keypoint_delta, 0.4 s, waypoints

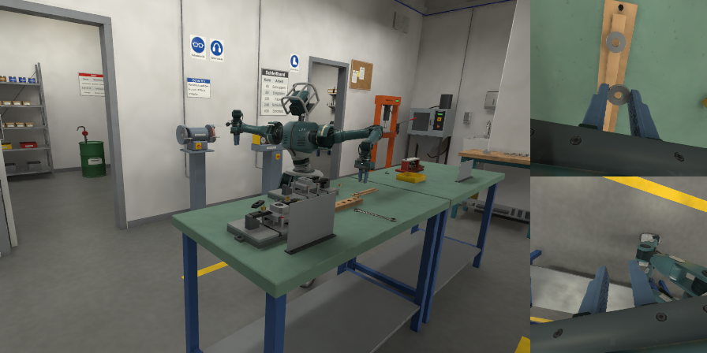R -197 280 2214, 0 100 0, 34 0 94, 26. L 601 425 1783, 0 100 0, -60 0 80, 26. Base. Camera 502, 1 23 97, 100 -3 0

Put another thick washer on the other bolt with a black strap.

R500500500 L355467458521500481476500516 B500500500
